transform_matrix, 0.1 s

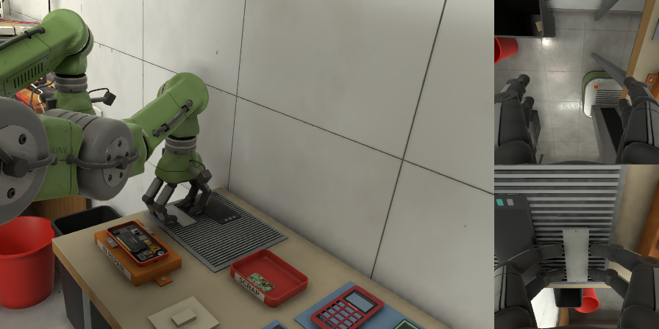R 546 103 746, 0 0 -100, -100 -2 0, 32, tips 19 -24 131, 18 24 130, -18 24 130, -18 -24 131. L 421 300 826, 0 0 -100, 0 -100 0, 126, tips 18 74 147, 18 -74 147, -18 -74 147, -18 74 147. Base. Camera 103 -520 1205, 65 65 -40, 73 -67 10
right matrix: 0.023 -1.000 0.000 0.546 -1.000 -0.023 0.000 0.103 0.000 0.000 -1.000 0.746; gripper: 0.032; thumb: 0.019 -0.024 0.131; index: 0.018 0.024 0.130; middle: -0.018 0.024 0.130; ring: -0.018 -0.024 0.131
left matrix: 1.000 0.000 0.002 0.421 0.000 -1.000 0.000 0.300 0.002 0.000 -1.000 0.826; gripper: 0.126; thumb: 0.018 0.074 0.147; index: 0.018 -0.074 0.147; middle: -0.018 -0.074 0.147; ring: -0.018 0.074 0.147
base: 0.000 0.000 0.000

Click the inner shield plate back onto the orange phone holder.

right matrix: 0.023 -1.000 0.001 0.545 -1.000 -0.023 0.001 0.102 -0.001 -0.001 -1.000 0.744; gripper: 0.031; thumb: 0.019 -0.023 0.131; index: 0.018 0.023 0.130; middle: -0.018 0.023 0.130; ring: -0.018 -0.023 0.131
left matrix: 1.000 0.000 0.002 0.421 0.000 -1.000 0.001 0.300 0.002 -0.001 -1.000 0.826
